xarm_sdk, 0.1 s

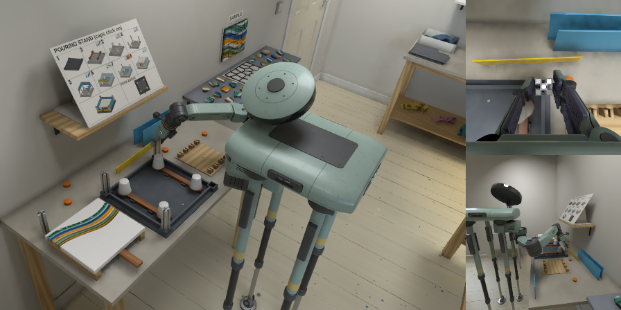R 701 -54 935, 50 -1 -87, 0 -100 1, 35. Base. Camera -294 1096 2085, 36 -70 -62, -84 -53 11
arm.set_servo_cartesian([701.0, -53.7, 934.5, 179.3, -30.0, 0.1])
arm.set_gripper_position(250)
base.move(0.0, 0.0, 0.0)

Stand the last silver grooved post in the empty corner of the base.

arm.set_servo_cartesian([700.9, -53.7, 934.5, 179.3, -29.9, 0.1])
arm.set_gripper_position(301)
base.move(0.0, -0.1, 0.0)
